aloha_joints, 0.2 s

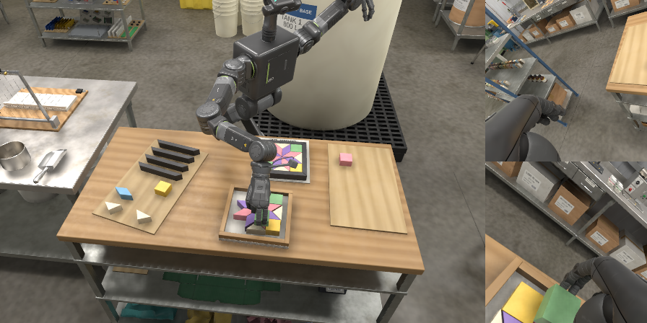R joints 89 60 -74 62 53 -75 52, 592 -587 101, 0 0 -100, 64 -77 0, 45, tips 14 18 124, 23 78 126, 6 78 125, -10 43 56, -22 42 51. L joints 163 62 -86 107 115 -115 51, 265 288 452, 0 0 -100, -100 0 0, 96, tips 15 12 123, 21 -106 124, 4 -106 125, -13 -107 122, -28 -104 102. Torso joints 241. Base. Camera 1140 -1166 1100, -54 48 -69, 67 74 -1
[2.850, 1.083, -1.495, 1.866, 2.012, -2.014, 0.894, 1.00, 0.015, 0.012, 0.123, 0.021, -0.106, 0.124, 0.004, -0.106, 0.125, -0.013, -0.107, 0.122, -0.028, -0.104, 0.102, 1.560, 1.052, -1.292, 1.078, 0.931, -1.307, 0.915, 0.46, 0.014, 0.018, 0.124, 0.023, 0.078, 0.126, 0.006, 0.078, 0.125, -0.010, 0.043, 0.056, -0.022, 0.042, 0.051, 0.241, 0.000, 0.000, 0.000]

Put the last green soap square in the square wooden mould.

[2.848, 1.088, -1.496, 1.865, 2.009, -2.014, 0.889, 1.00, 0.015, 0.012, 0.123, 0.021, -0.106, 0.124, 0.004, -0.106, 0.125, -0.013, -0.107, 0.122, -0.028, -0.104, 0.102, 1.562, 1.050, -1.292, 1.080, 0.929, -1.311, 0.918, 0.31, 0.015, 0.029, 0.122, 0.023, 0.073, 0.125, 0.006, 0.072, 0.124, -0.011, 0.043, 0.056, -0.021, 0.041, 0.051, 0.241, -0.035, -0.032, 0.002]
